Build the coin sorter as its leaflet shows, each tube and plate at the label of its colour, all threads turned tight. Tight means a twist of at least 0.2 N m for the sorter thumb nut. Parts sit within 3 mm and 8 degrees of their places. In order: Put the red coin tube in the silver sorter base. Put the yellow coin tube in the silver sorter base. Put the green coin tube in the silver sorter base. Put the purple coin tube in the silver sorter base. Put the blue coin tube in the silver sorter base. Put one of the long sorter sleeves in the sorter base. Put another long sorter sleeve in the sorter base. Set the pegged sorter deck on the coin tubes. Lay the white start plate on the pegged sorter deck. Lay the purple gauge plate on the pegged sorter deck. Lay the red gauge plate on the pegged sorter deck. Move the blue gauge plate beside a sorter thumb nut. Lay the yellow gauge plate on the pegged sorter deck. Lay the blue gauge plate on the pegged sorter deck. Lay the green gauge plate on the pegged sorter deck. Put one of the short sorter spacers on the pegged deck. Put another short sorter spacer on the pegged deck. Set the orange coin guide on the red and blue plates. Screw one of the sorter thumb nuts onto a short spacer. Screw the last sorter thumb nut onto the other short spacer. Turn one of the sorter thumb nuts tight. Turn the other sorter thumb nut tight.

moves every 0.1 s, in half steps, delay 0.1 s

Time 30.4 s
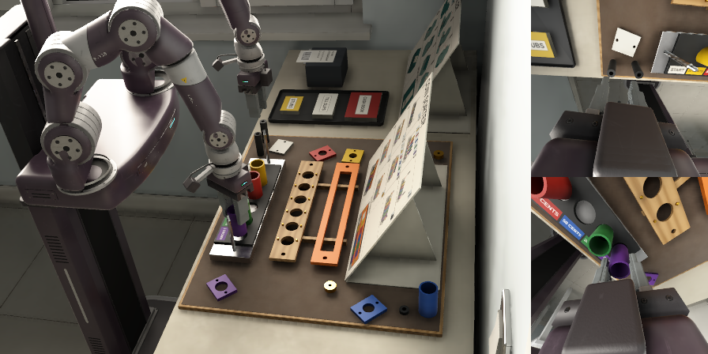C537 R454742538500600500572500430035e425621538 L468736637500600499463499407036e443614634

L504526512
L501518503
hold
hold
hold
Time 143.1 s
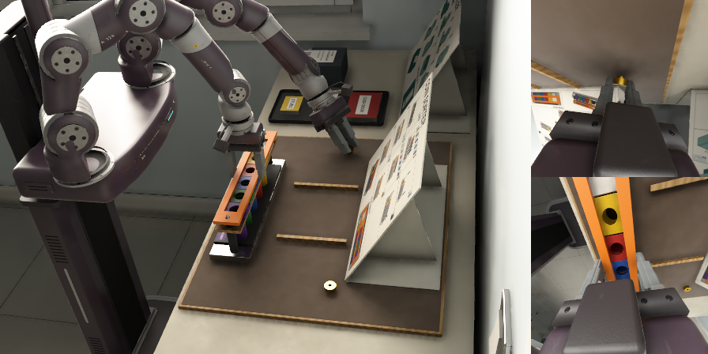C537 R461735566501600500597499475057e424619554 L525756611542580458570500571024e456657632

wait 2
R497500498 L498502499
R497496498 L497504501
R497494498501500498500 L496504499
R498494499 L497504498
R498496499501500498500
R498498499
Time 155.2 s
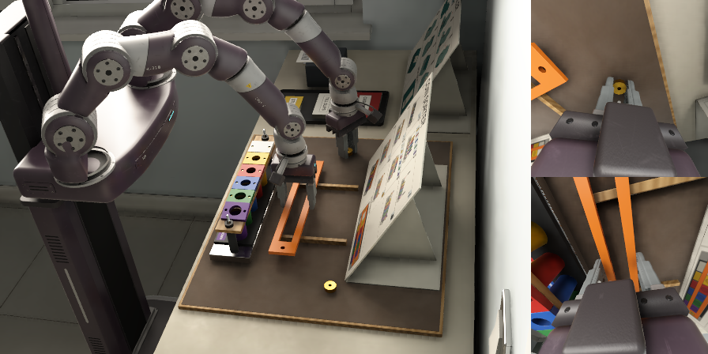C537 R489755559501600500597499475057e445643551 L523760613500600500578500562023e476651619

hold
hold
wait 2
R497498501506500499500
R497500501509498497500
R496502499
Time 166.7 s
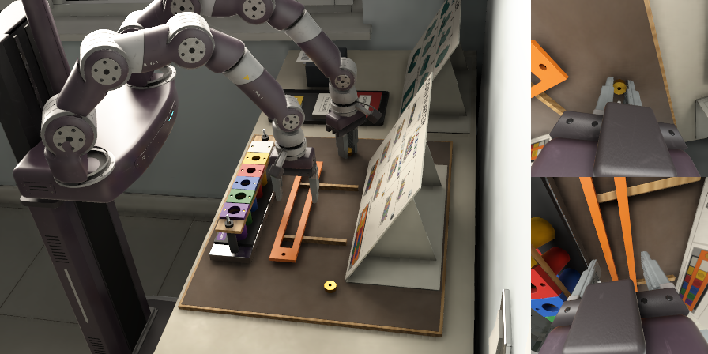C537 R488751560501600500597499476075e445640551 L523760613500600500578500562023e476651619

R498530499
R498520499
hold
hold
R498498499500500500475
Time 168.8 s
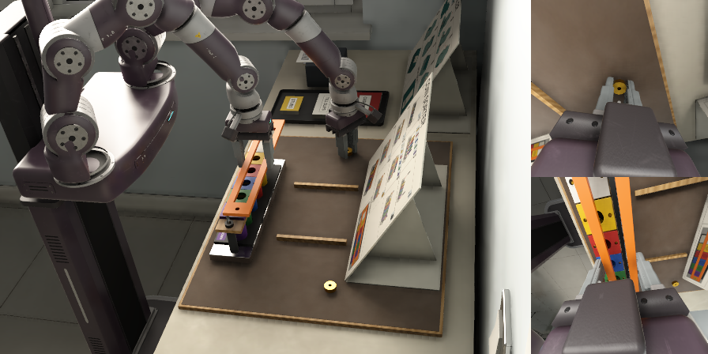C537 R465726566502600500597498476057e423615552 L523760613500600500578500562023e476651619

R486508503
hold
hold
hold
hold
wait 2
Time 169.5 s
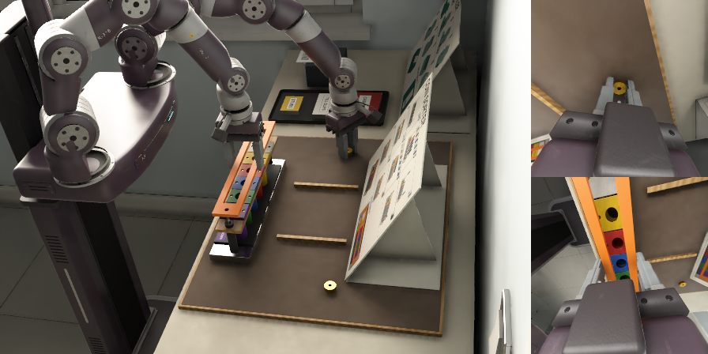C537 R462728567501600500597499476057e422614553 L523760613500600500578500562023e476651619

hold
R498504499
R497512501498502499500
R497514501
R497514498
R497516498
R498518499
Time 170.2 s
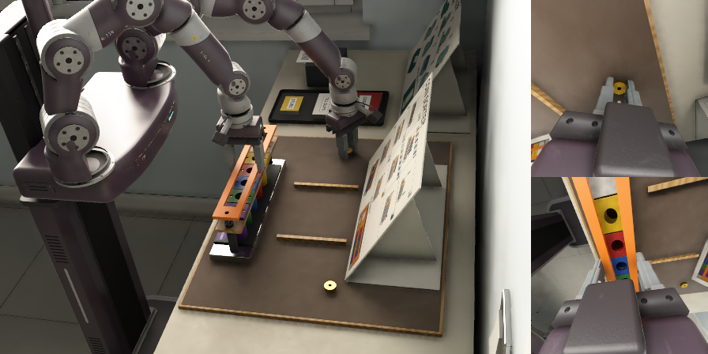C537 R462731567501600499597499475057e424616554 L523760613500600500578500562023e476651619

R498518499
R498516499
R498508499500500500500
hold
hold
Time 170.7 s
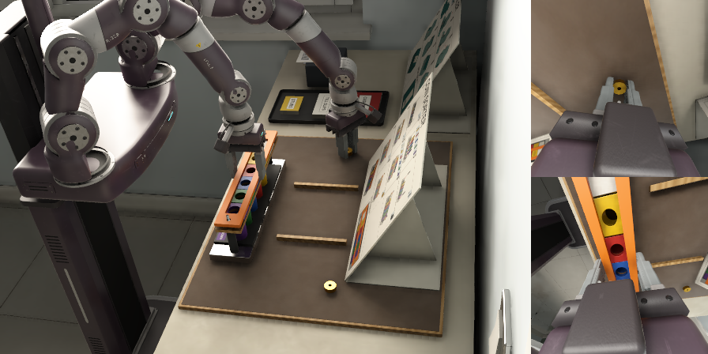C537 R462735567501600500597499475057e426619554 L523760613500600500578500562023e476651619

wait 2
R498500499500500500510
R498496499500500500508 L498496499
R498484499 L497484501
R498468496 L491468499
R500454478 L473448496
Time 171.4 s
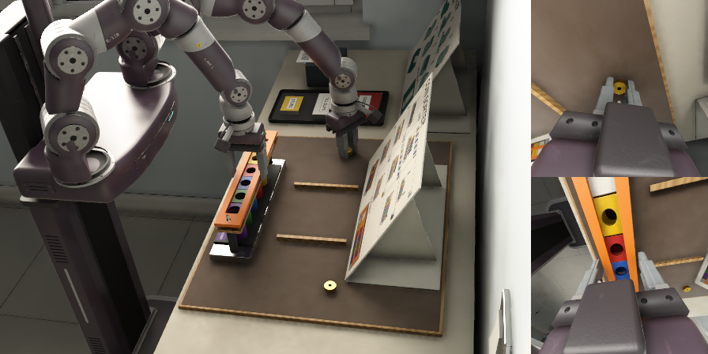C537 R462734567500600500597499475065e426618554 L523759613500600500578500562023e476651619

R506452456 L450434492500498500500
R514472427500502500500 L429432490500494500500
R520496407500504500478 L414438487501494503500
R526512396500504500500 L410442486501494503500
R527518394498506499500 L409442488501492503500
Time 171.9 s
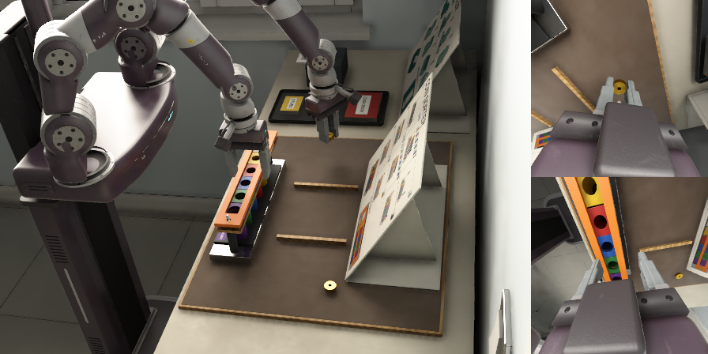C537 R465726552501600500597499474054e423613545 L509744611501600500577499564023e466632618

R530524397498506499500 L406442488501492503500
R537528401498504499500 L406442488499492502500
R544532404498504499500 L406442488499494502500
R551536409498506499500 L410446489501494503500
R558540416498506499500 L421452491501494503500
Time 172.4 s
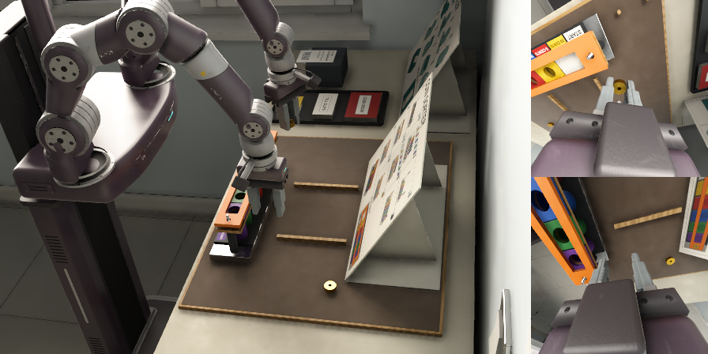C537 R475733526500600501595500470043e432621531 L485729608502600499572499569023e448613617

R562544421497506498500 L435462492
R566548426497506498500 L457484495
R566548429 L477504498
R567548432498504499500
R561544440
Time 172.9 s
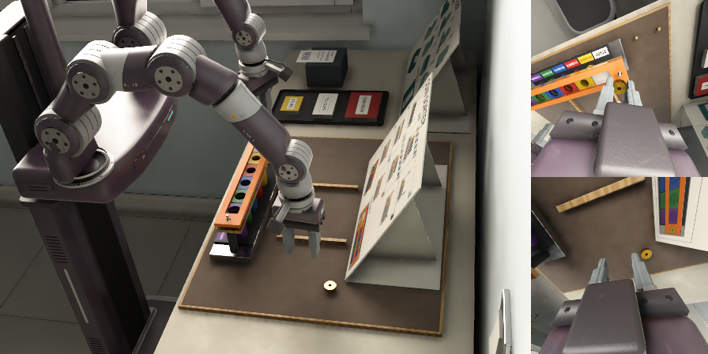C537 R491744505500600500594500465043e444638519 L471723606501600500570500571023e436606618

R541534458 L497498501
R523524474
R510512490
hold
hold
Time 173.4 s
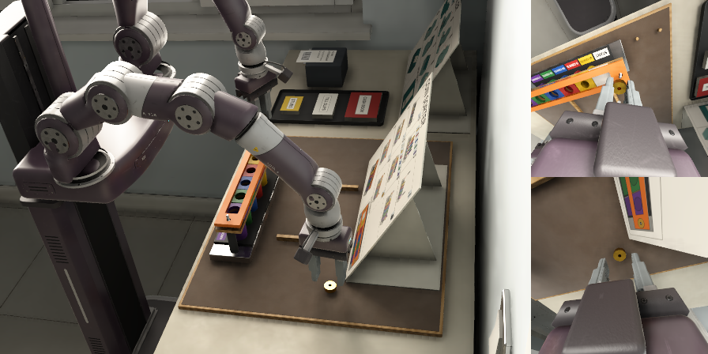C537 R501753494500600500593500464043e450652513 L471723606500600500570500571023e436606618

hold
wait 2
L496500502
hold
L499498502
hold
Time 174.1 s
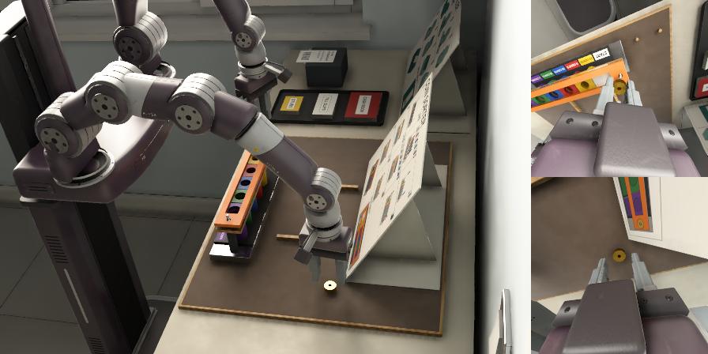C537 R501753494500600499593499464043e450652513 L470723606500600500570500571023e436606618

hold
hold
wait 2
R497514501 L497508501
R497528501500502500500 L497516501
R497534501 L500520500
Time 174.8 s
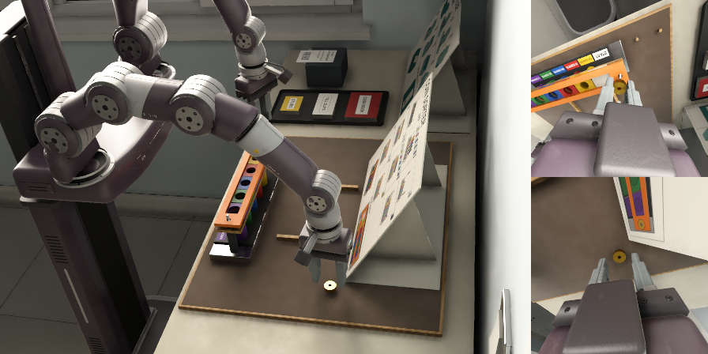C537 R501755494500600499593500464043e450653513 L470725606500600500570500571023e437607618

R497528501 L500520500
R497516501 L499514502
L497508501
L500506500
L500506500
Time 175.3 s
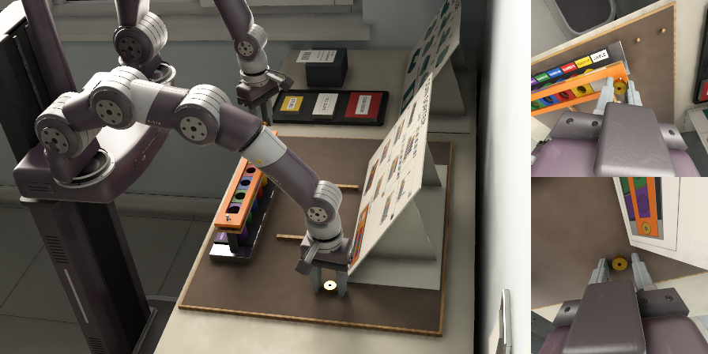C537 R501760494500600499593499463043e451658513 L471729606500600500570500571023e440610616

L499504502
L496502502
hold
L496498499
L498500499
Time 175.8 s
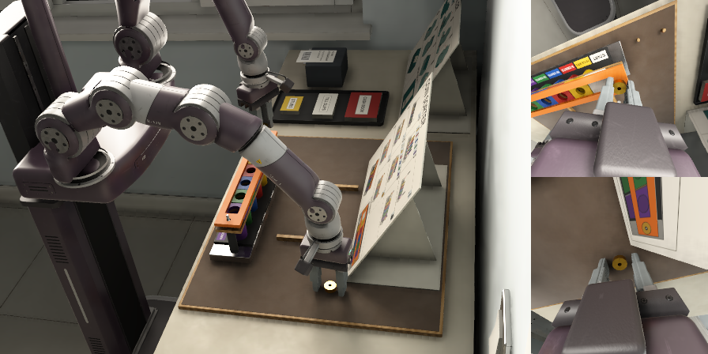C537 R501760494500600499593499463043e451658513 L471730606501600500570500571023e441610616

L497504501
L497508501
L497510501
hold
hold
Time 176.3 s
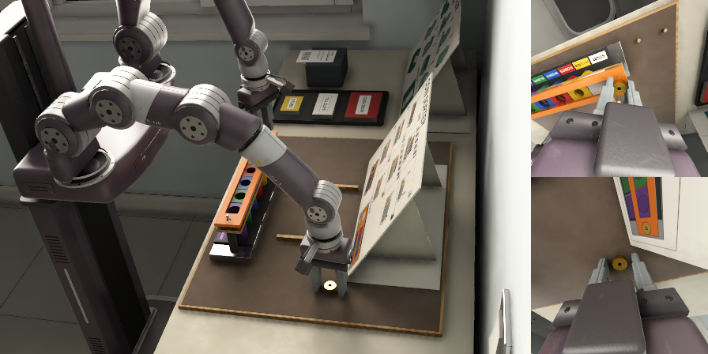C537 R501760494500600499593499463043e451658513 L471732606500600500570500571023e442612616

R497498501500500500473
hold
hold
hold
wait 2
R495484504
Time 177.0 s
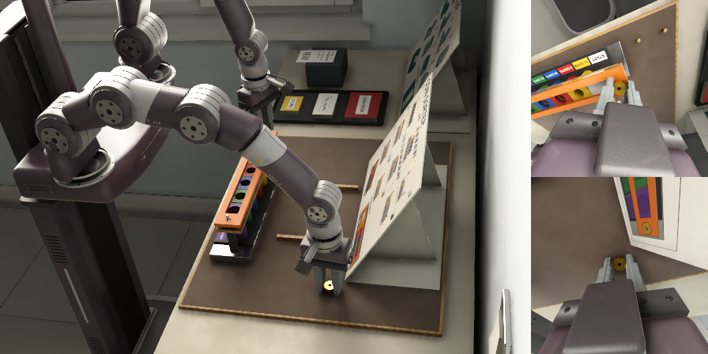C537 R501760494500600499593500463025e451658513 L471732606501600500570500571023e442612616

R487468508500496500500
R465454522500480500500
R442446538500462500500
R425440548500442500500
R419440551502428501500
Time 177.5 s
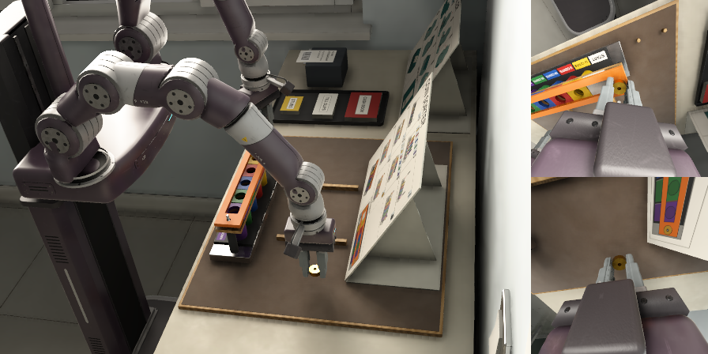C537 R492750500501600499598499482025e447645515 L471732606501600500570500571023e442612616

R418440552501422503500
R418440552501422503500
R416440554501422503500
R416440554501422503500
R418440552501422503500
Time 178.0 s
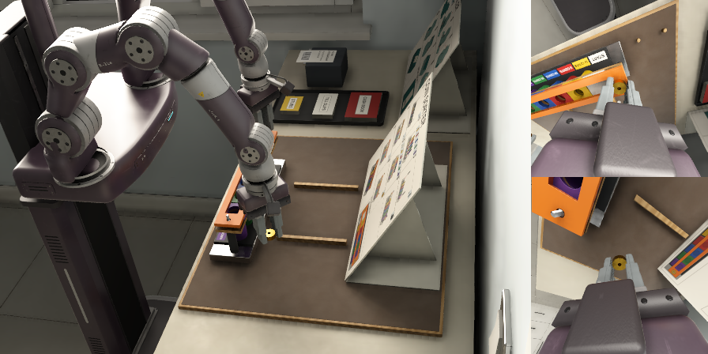C537 R471735514501600499587499550025e432623524 L471732606501600500570500571023e442612616

R419442551502424501500
R428448545502440501500
R439460538501460503500
R461482524501480503500
R479500512
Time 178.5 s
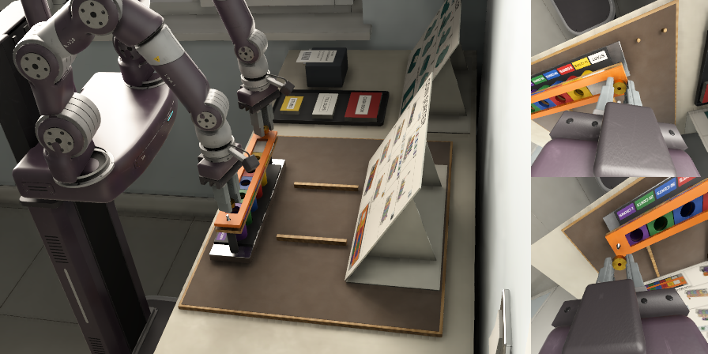C537 R453722526501600499550500587025e414608532 L471732606501600500570500571023e442612616

R489506505502498501500
hold
hold
hold
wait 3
R498508499
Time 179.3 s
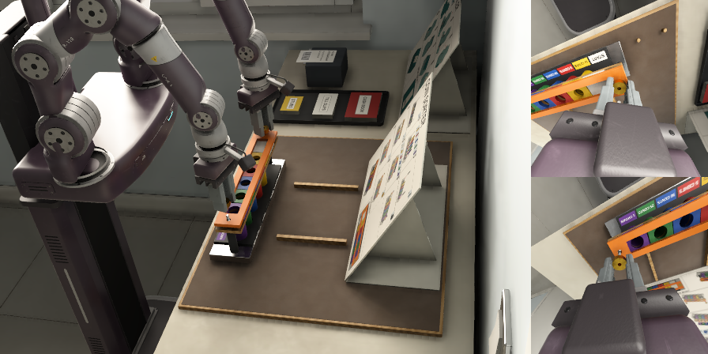C537 R451723527501600500549500587025e413608533 L471732606501600500570500571023e442612616

R498516499
R498520499
R498520499
R498514499
R498508499
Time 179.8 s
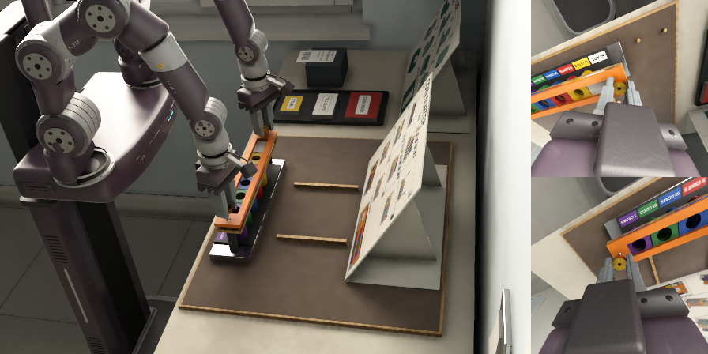C537 R451728527500600500548500587025e416610532 L471732606501600500570499571023e442612616

R500506500
R500508500
R499504502
R496500502
R494498501
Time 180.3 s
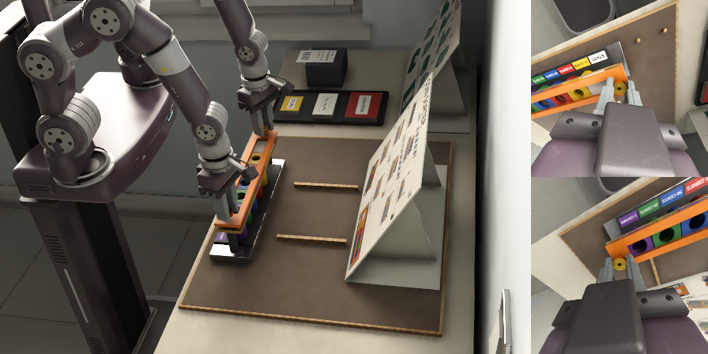C537 R452730527501600500549500587025e418611532 L471732606501600500570499571023e442612616

R497500498
R497502498
R497504501
R497508501
R498510499
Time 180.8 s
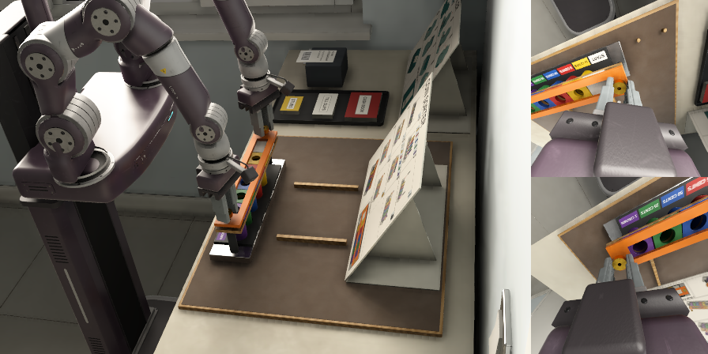C537 R451731527501600500549500587025e418612532 L471732606501600500570499571023e442612616

R498506499
hold
hold
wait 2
R497500498500548500500 L497500501500548500500
R497498498500598500500 L497500501500596500500
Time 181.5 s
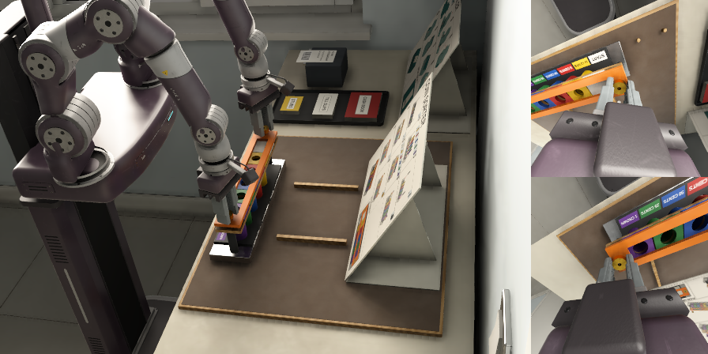C537 R451732527501600500552500586025e419613532 L471732606501600500573499568023e442612616

R494498498500618500500 L497498501500616500500
R494498498500620500500 L497498501500618500500
R496498499500620500500 L497498501500618500500
R496498499500620500500e493502500 L497498501500618500500
R496498499500620500500e491504499 L497498501501618498500e508498496
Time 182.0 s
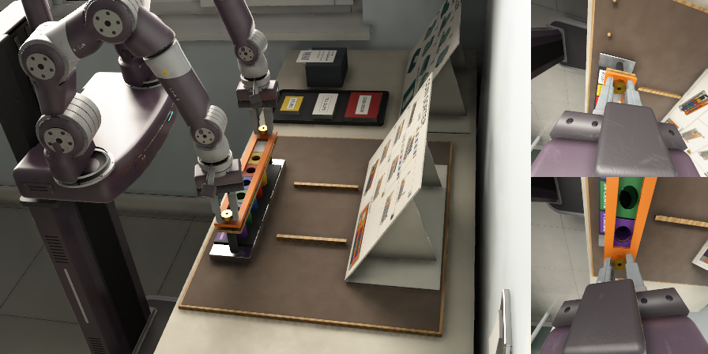C537 R451732526501600500600499495025e419612532 L471732606501600500595499470023e442612616

R496498499500618500500 L497498501501616498500
R496498499500618500500 L497498501502616501500
R496498499500620500500 L497498501502618501500
R496498499500620500500 L497498501501618498500
R497498501500618500500 L497498501501618498500
